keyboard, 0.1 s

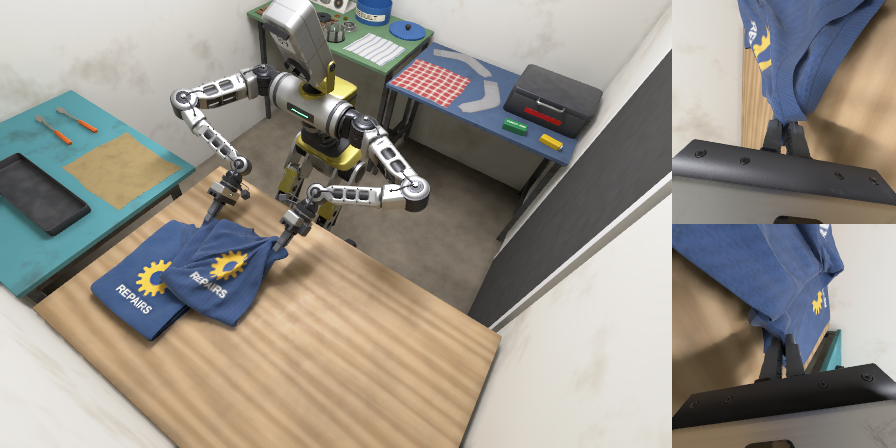R -348 994 738, -47 53 -71, -29 -85 -44, 7. L -101 948 603, -55 57 -61, 39 82 42, 8. Base. Camera 1841, 7 80 60, 100 -8 0

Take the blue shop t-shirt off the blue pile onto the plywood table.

R> d6 r5 x1 L> d3 r1 s2 q1 x1
